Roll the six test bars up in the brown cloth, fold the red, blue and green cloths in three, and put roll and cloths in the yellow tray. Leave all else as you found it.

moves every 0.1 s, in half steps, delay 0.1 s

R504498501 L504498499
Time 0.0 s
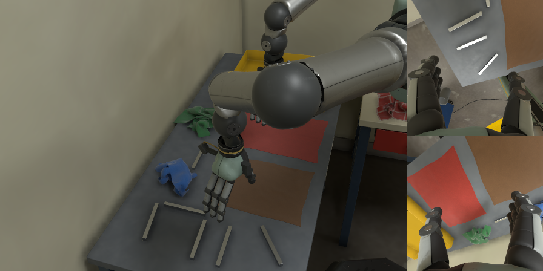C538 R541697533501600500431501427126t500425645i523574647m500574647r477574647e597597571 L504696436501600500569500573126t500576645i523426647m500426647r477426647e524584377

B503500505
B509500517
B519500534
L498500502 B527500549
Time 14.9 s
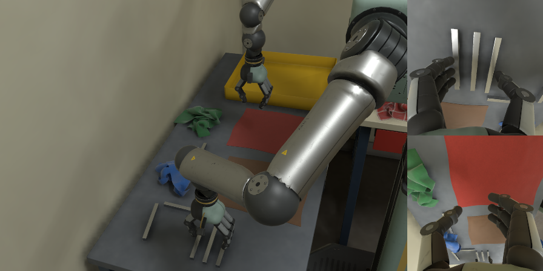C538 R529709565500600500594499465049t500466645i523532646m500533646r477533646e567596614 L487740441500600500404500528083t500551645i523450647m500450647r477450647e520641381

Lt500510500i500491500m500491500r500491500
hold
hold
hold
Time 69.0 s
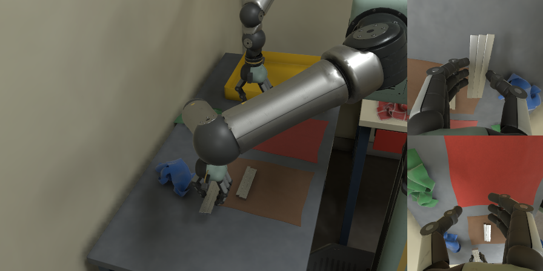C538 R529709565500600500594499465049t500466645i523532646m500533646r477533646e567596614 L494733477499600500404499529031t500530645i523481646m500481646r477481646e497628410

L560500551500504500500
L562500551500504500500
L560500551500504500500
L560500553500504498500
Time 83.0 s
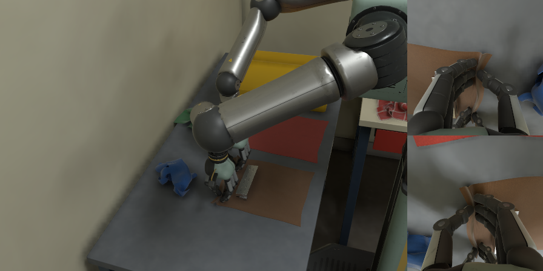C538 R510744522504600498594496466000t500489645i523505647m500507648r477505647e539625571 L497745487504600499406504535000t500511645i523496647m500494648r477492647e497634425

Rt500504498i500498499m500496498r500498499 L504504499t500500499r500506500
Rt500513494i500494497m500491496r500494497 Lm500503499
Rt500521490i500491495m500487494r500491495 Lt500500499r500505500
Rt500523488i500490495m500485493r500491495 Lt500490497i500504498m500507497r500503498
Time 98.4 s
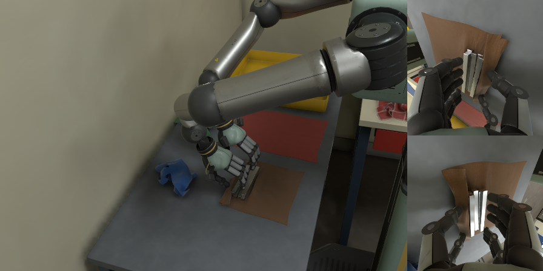C538 R517737512540588473583453470046t500467645i523531647m500531647r477530647e539629566 L507738491548588495417547530046t500533645i523469647m500469647r477469646e494628440

R504498501500500502500
hold
hold
L502498500
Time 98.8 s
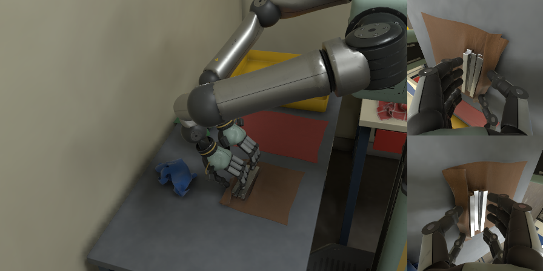C538 R517737512539588472583454470045t500467645i523531647m500531647r477530647e539628567 L506738491548588495417547530046t500533645i523469647m500469647r477469646e494628440

R502498500
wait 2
R510492502503500505500t500497500i500503500m500503500r500503500 L505492495501500506500t500503500i500497500m500497500r500497500
R515482505509498510500t500494500i500506500m500507500r500507500 L508482489500502514500t500507500i500493500m500493500r500493500
R523472508513498516500t500490500i500510500m500510500r500510500 L511472482500502522500t500510500i500490500m500490500r500490500
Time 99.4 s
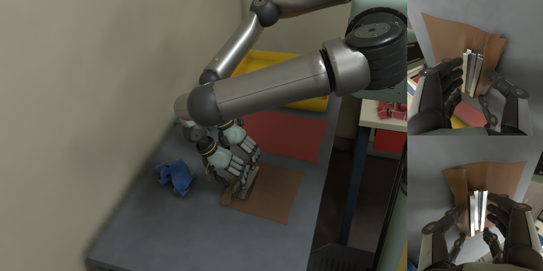C538 R518736512537589474584456469047t500466645i523532647m500532647r477531647e539627570 L507737491545589496416544531047t500533645i523468647m500468647r477468646e493626436

R529470509515498521500t500489500i500511500m500511500r500511500 L516470476502502527500t500511500i500489500m500489500r500489500
R530482515516498525500r500508500 L513482470503502529500
R527500519516498525500 L508500467505502529500
R527512523516498525500 L504512466505502529500
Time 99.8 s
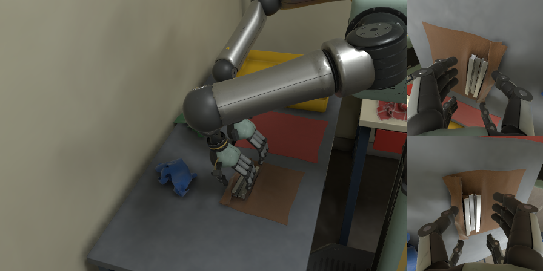C538 R523732515522596485591474467068t500456645i523543647m500542647r477542647e541623579 L509733485527596496409526533069t500544645i523457647m500457647r477457647e493622424

R526516525516500525500 L502516466503502529500
R526520525516500523500 L504520464503500529500
R524522524514500523500 L505520468504500527500
R516530515509500516500 L506528479503500519500
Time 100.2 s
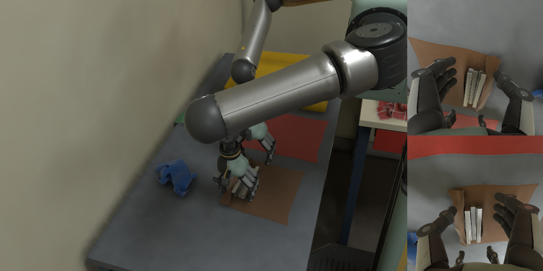C538 R527736521504600497594495465071t500455645i523544647m500543647r477543647e543624582 L508737478505600500406505534071t500545645i523456647m500456647r477456646e495624416

R509536506505500509500 L501536492502500511500
R504534501 L500534498501500506500
R502524502502500502500 L502524502
R502512500 L504512503
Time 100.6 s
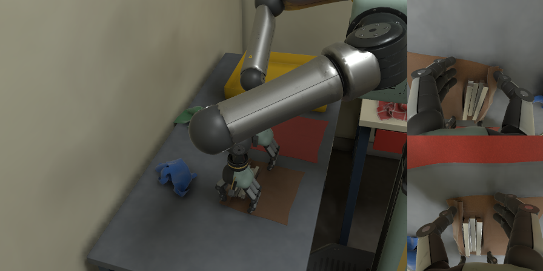C538 R529743522498600501594502465071t500455645i523544647m500543647r477543647e544628580 L508744475498600501406497534071t500545645i523456647m500456647r477456646e496628416

hold
hold
Rm500501500r500501500
Rt500498500i500502500m500503500r500502500 Lt500502500i500498500m500498500r500498500
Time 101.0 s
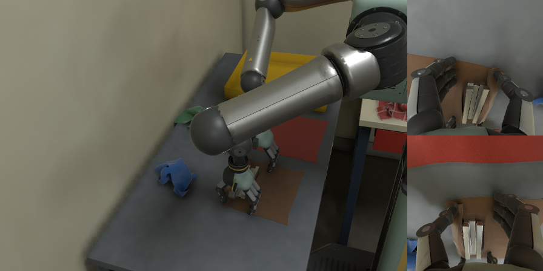C538 R529744522498600501594502465071t500455645i523544647m500543647r477543647e544628580 L508744476498600501406498534071t500545645i523457647m500456647r477456646e496628416

R498500502t500495500i500505500m500507500r500507500 L498500502t500505500i500494500m500494500r500494500
R495500503500500500500t500491500i500508500m500512500r500511500 L495500503t500509500i500489500m500489500r500490500
R493502505t500488500i500511500m500516500r500516500 L493502503500500500500t500512500i500484500m500484500r500486500
R493502505500500500500t500487500i500512500m500518499r500518499 L494502501500500498500t500516499i500481499m500482499r500483499
